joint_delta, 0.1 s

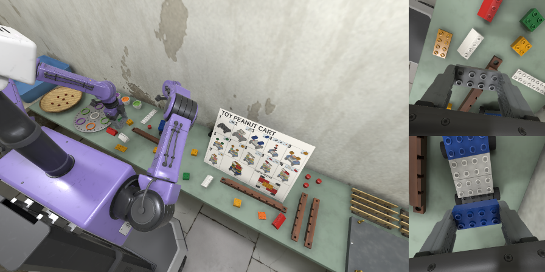R joints 112 -8 37 62 -17 -70 135, 573 1 104, -1 0 -100, 96 29 -1, 63. L joints 141 47 25 123 -53 -64 -9, 421 246 130, 0 -1 -100, 98 22 0, 63. Torso joints 761. Base. Camera -17 -437 896, 55 26 -79, 42 -91 0

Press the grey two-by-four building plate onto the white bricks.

R478493486492488528498490 L528525464497504486506490
